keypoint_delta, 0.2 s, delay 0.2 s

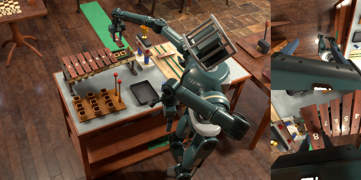R -102 1258 1748, 0 100 -1, -90 0 -44, 39. L 168 1069 866, 0 100 0, -8 0 100, 110. Base. Camera 1577, 2 71 70, 100 -2 0

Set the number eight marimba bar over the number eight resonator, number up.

R500590499490499496508499505 L500500500 B500500500
